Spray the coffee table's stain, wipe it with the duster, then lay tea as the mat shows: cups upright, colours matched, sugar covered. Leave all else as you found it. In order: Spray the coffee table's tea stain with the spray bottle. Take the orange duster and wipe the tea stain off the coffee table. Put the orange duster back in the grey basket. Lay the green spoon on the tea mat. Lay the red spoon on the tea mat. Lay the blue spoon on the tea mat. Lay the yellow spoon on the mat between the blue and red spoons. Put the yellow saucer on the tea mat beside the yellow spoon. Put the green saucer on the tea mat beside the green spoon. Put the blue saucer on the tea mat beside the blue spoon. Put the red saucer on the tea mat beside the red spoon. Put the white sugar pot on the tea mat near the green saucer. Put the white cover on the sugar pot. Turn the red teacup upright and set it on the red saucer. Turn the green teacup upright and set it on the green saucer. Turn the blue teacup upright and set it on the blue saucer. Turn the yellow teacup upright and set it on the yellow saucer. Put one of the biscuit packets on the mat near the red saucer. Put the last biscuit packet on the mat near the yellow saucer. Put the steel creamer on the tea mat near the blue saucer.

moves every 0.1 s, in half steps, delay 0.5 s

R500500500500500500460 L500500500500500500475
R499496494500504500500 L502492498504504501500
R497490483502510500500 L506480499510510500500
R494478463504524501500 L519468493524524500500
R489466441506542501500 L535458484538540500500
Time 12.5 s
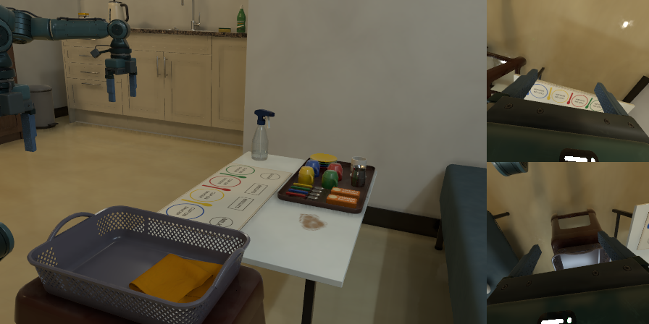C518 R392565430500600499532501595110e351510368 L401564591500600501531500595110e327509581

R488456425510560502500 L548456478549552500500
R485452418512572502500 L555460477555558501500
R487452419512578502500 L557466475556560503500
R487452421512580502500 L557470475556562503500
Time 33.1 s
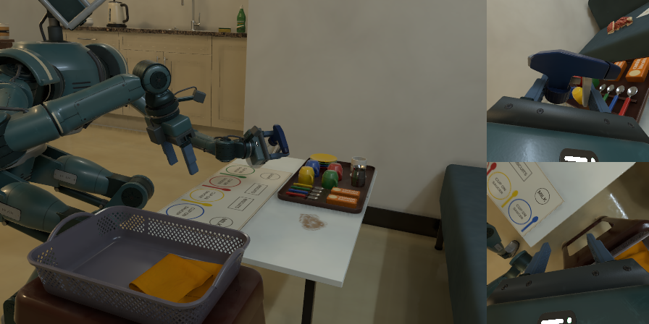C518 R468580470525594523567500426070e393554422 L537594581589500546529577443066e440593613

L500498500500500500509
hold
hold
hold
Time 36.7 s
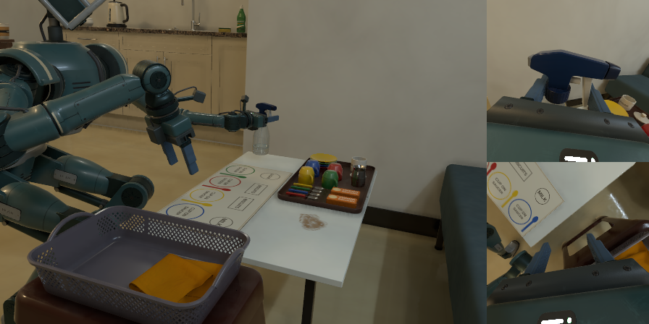C518 R468580470525594523567500426070e393554422 L533591677574499567567503426066e419588658

L500502500
hold
hold
hold
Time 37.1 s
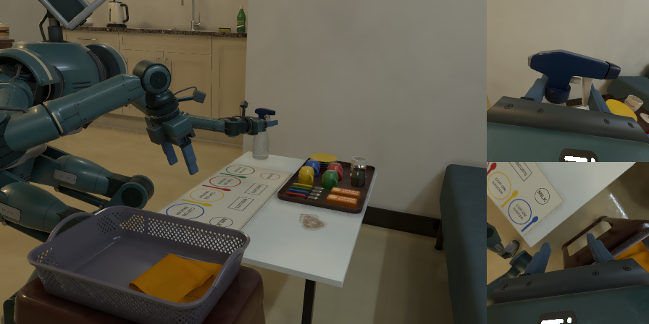C518 R468580470525594523567500426070e393554422 L533597681573500568568500427066e419589657

R501502485 L490494492
R505504470 L478486479
R508506441499500502500 L457474459
R512510415497500503500 L445464446
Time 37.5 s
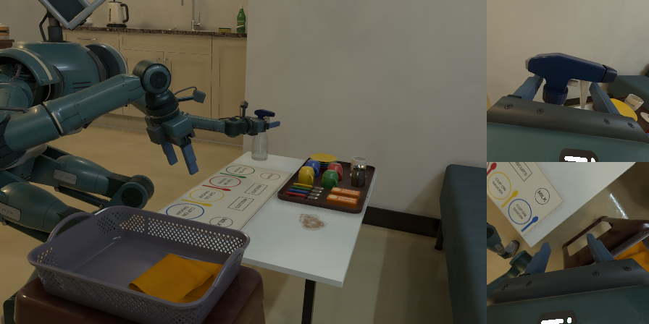C518 R468580470525594523567500426070e393554422 L533598681573500568568500427089e419589657

R511516391497500503500 L456440450
R514524379497500503500 L480424467
R515530376497500503500 L519422500
R516534380495500502500 L547440530
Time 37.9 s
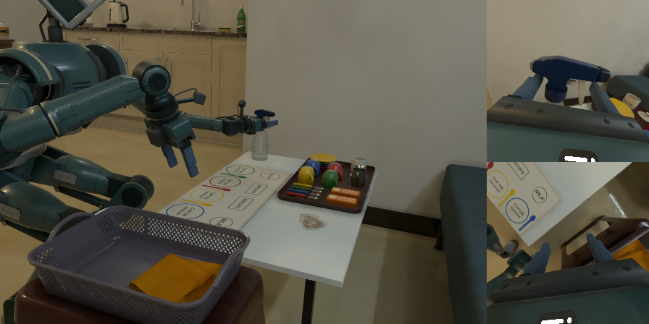C518 R468580467525594523567500426070e392554422 L531596679573500568568500427089e417589658

R516544380494500504500 L548458532
R515552388 L530476522
R512562409495500502500 L516490510
R509564435
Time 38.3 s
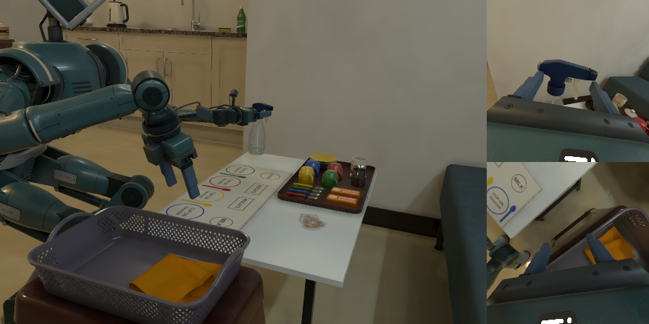C518 R471584442523595521567501426070e388553420 L523583670573501568568500427089e413588662

R507554464
R501538485497500501500
R501520498
hold
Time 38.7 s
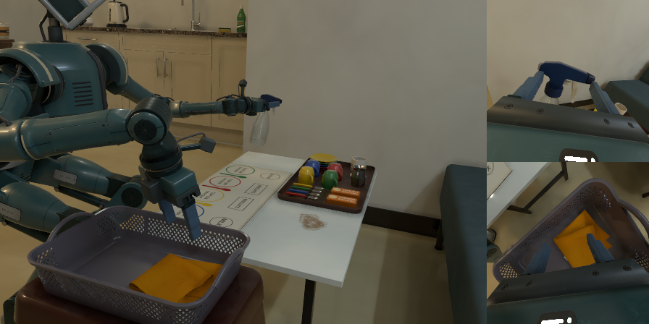C518 R474594418520596519567501426070e390554421 L531576675573501569569500427089e420584660

hold
hold
hold
hold
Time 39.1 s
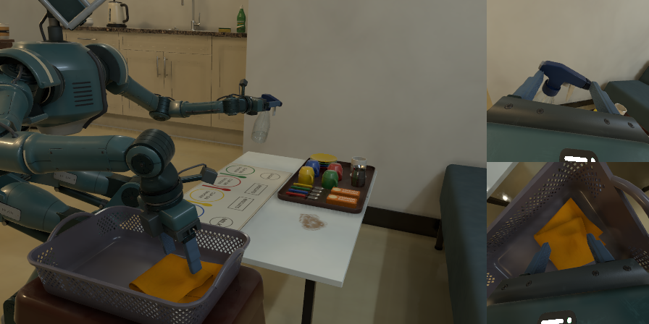C518 R475604411519597517568500426070e393557422 L531575675573501568568500427089e420584660

hold
hold
R501508498
R501518498500502500500
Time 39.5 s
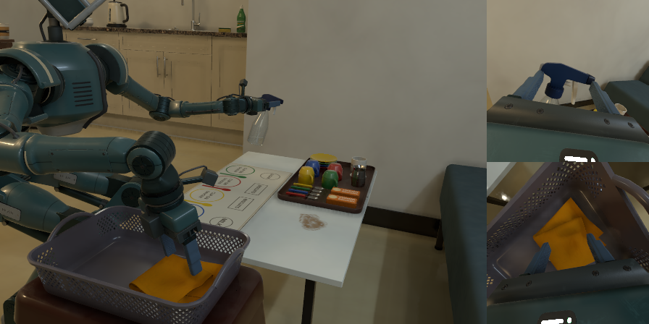C518 R475604411519597517568500426070e393557423 L531575675573501568568500427089e420584660

R498530499
R497536501
R500534500
R500528500
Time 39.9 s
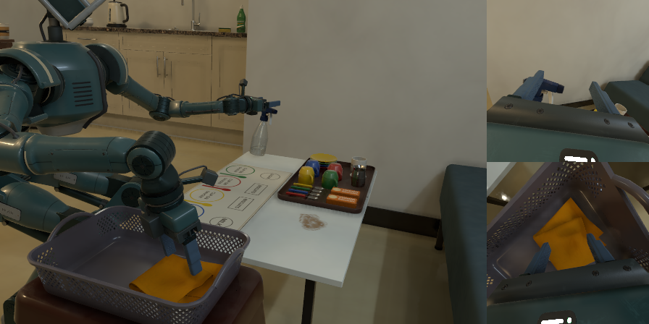C518 R475604411519597517568500426070e393557423 L531575675573500568568500427089e420584660

R500518500
R500516500502500501490
R500518500502500501490
R499518502499500502490
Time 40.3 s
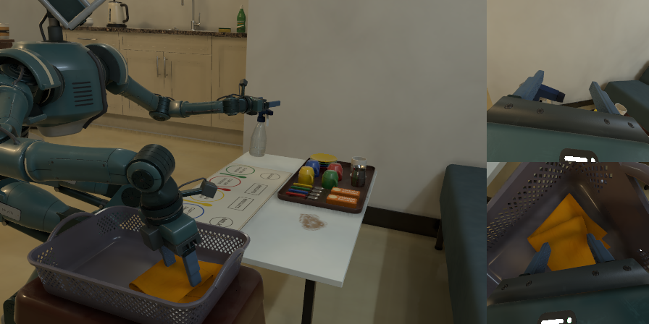C518 R475611411519597517567500426070e392559423 L531575675573500568568500427089e420584660

R497518503499500502490
R497518501499500502490
R498518499499500502490
R497518501499500502490
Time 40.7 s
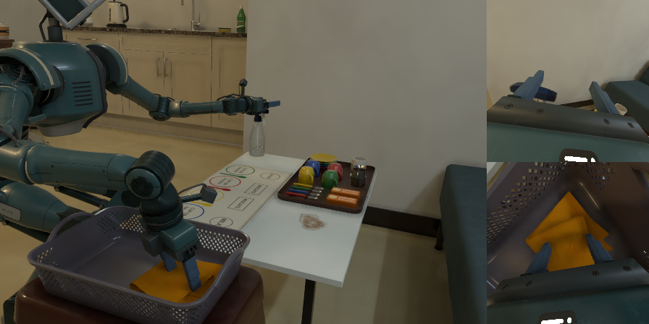C518 R475612411520596518567500425063e393560423 L531575676573500568568500427089e420584660

R497518501499498502490
R497518501499498502490
R498518499499500502490
R497518501499500502490
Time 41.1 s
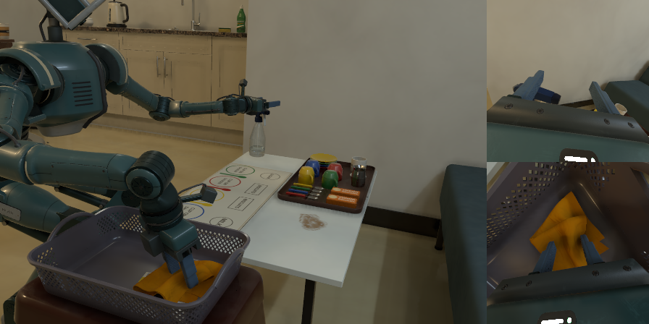C518 R475612411520596517566500425044e393560423 L531575676573500568568500427089e420584660

R497518501499500502490
R497518501499500502490
R498518499499500502493
R498518499499500502495
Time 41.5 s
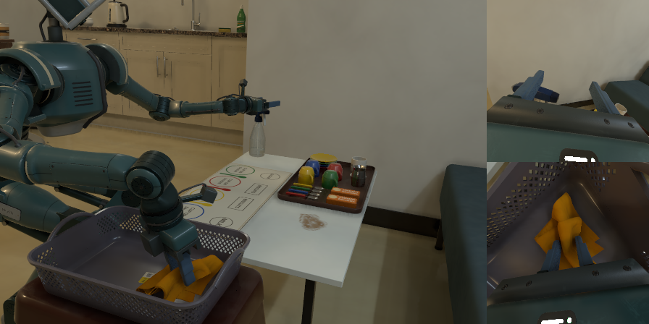C518 R475612411520596517567500426025e393560423 L531575675573500568568500427089e420584660

hold
hold
hold
hold
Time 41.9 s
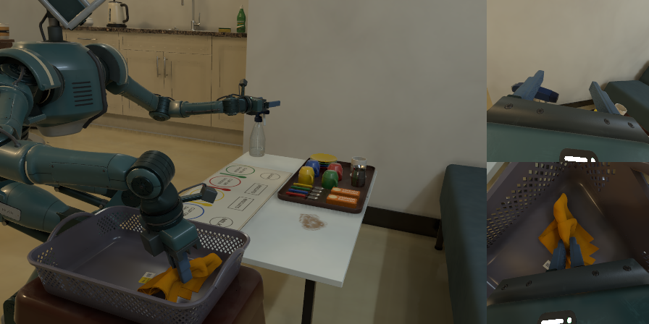C518 R475612411520596517566499425007e393560423 L531575675573500568568500427089e420584660

hold
hold
hold
hold
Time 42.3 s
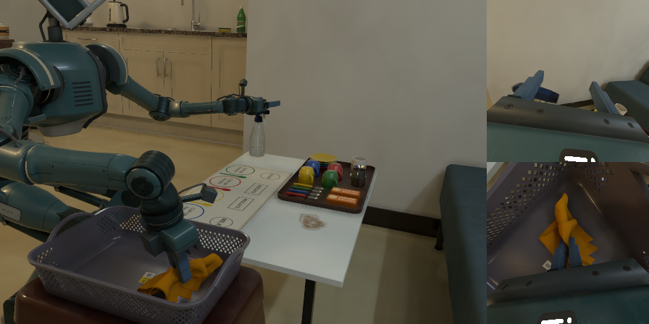C518 R475612411520596517566499425006e393560423 L531575676573500568568500427089e420584660

hold
R496506501 L493508502500502500497
R496492501 L483518505500504500500
R497462501 L469532508500508500500
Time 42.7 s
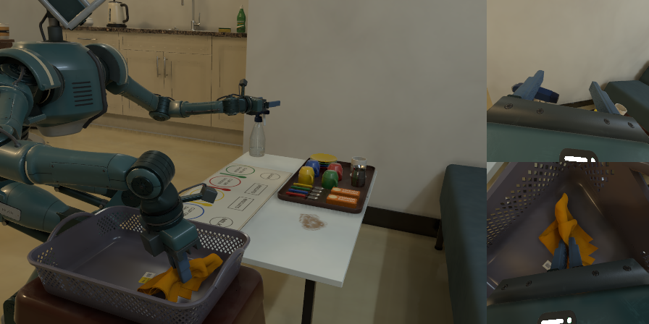C518 R475612411520596517566499425006e393560423 L531575676573500568568500427089e420584660

R500432500 L457546514500512500500
R502418501 L446562519501516498500
R502424501 L441570523501518498500
R500442500 L449570524500518500500
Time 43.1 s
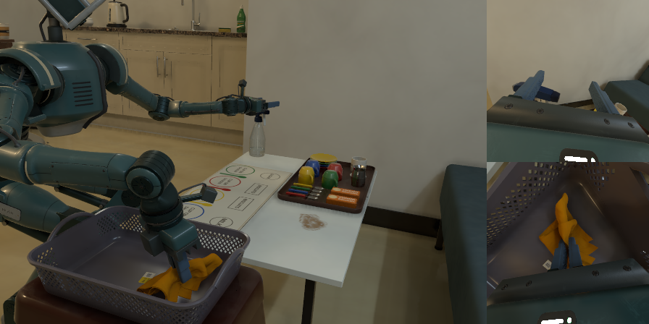C518 R475612411520596517566499425006e392560423 L531576676573500568568500427087e419584661

R500464500 L464560523500514500500
R500486500 L485542518500508500500
L497526514
L504512508
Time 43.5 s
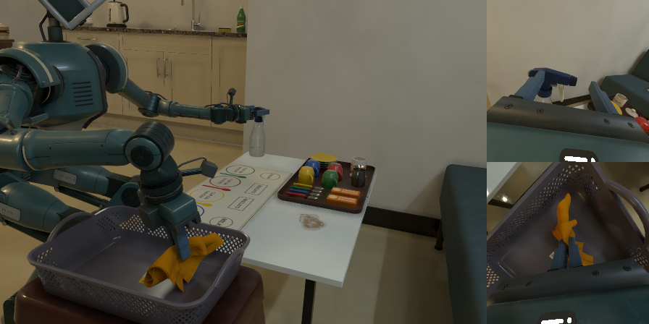C518 R475598411520597517566500425006e393556422 L520587679580500560560500420086e407582668

L501506503
hold
R500500500
hold
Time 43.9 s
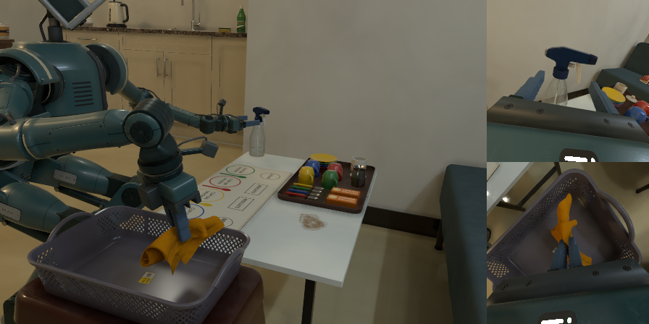C518 R475592411520597517566500425006e394553422 L514598683585500553553500415086e397579674

hold
hold
hold
L509498503500502500500
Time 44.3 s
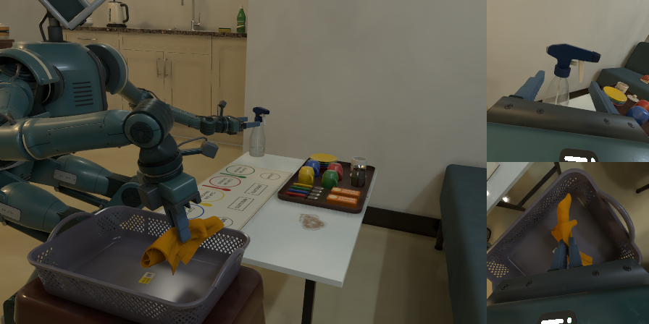C518 R475592411520597517566500425006e394553422 L514599684585500553553500415086e397580673

L518498509
L533498516
L542498524
L547498528
L544500526
L535502521
L526500518
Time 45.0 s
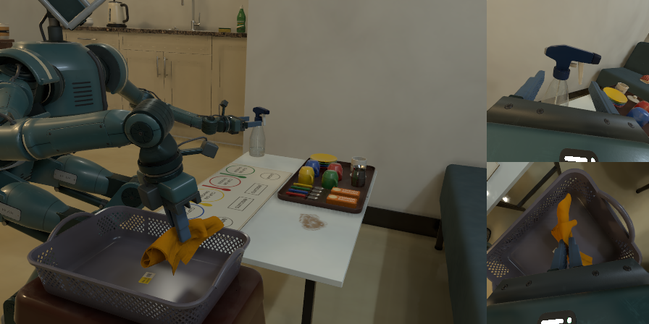C518 R475592411520597517566500425006e394553422 L516599685585500552552500415086e399580673

L519500513
L514500509
L509502505
L504500501
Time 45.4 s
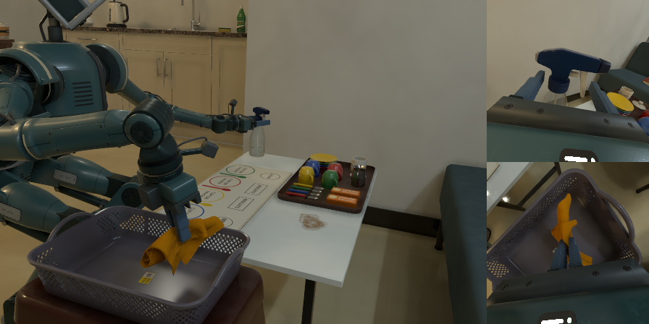C518 R475592411519597517566500425006e394553422 L525599690585500552552500415086e406583669

hold
L498498499500500500478
hold
hold
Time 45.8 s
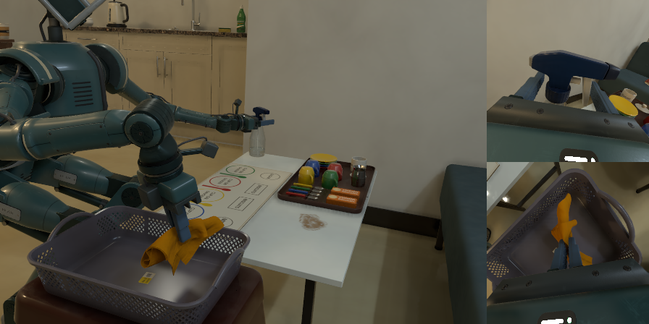C518 R475592411520597517566500425006e394553422 L530599693585500552552500415086e410584667

hold
hold
hold
hold
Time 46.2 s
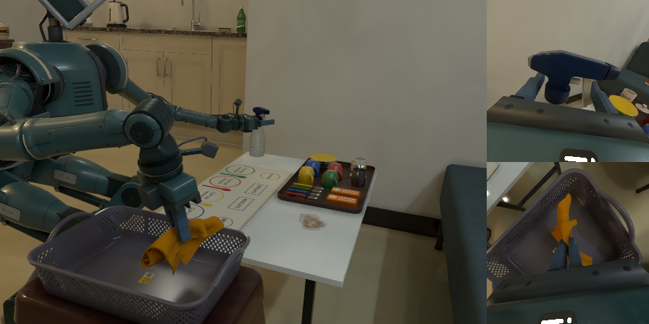C518 R475592411520597517566500425006e394553422 L530599693585500552552500415084e410584666

hold
L502488501
L501474496500498500500
L502462482504488501500
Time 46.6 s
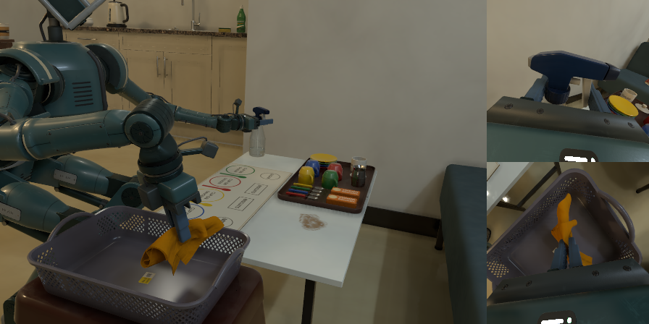C518 R475592411520597517566500425006e394553422 L530599693585500552552500415066e410584667

L504468465505476504500
L506490460504474506500
L505510463505478504500
L501522479
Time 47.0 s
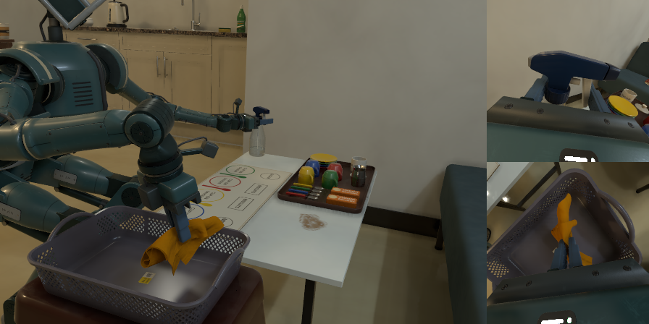C518 R475592411519597517566500425006e394553422 L530598693585500552552500415066e410583667

L501524492502496501500
L500518500
L500512500500500500522
L499504502
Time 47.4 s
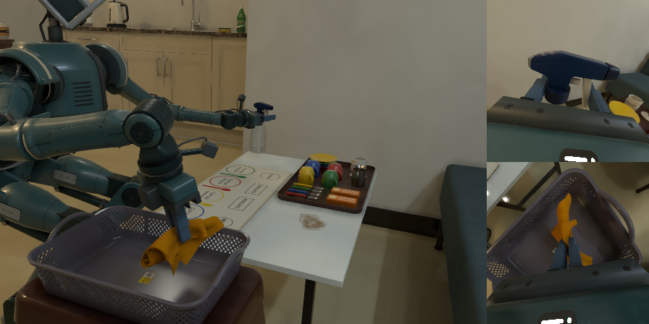C518 R475592411519597517566500425006e394553422 L531593687576501565565504424066e415585663

L500502500
hold
hold
hold
